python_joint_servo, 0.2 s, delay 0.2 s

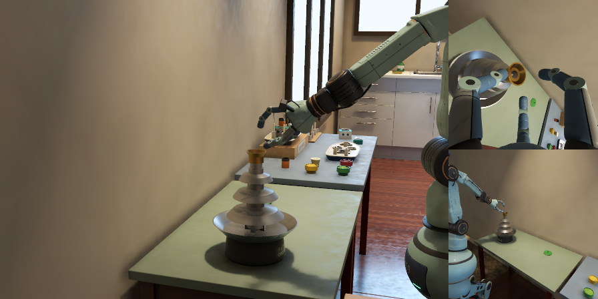R joints 4 -18 136 90 -21 -13, 424 -119 358, 71 -41 -58, -18 -89 41, 61, tips 0 -38 147, 33 19 147, -34 20 147. Torso joints 187. Base. Camera 616 1388 650, -4 -98 -21, -100 4 0
arm.servo_j([0.069, -0.313, 2.368, 1.568, -0.360, -0.234])
arm.gripper.move(0.061)
arm.move_thumb(0.000, -0.038, 0.147)
arm.move_index(0.033, 0.019, 0.147)
arm.move_middle(-0.034, 0.020, 0.147)
torso.move(0.187)
base.move(0.000, 0.000, 0.000)

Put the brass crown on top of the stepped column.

arm.servo_j([0.006, -0.545, 2.474, 1.624, -0.369, -0.291])
arm.gripper.move(0.060)
arm.move_index(0.032, 0.019, 0.147)
arm.move_middle(-0.033, 0.020, 0.147)
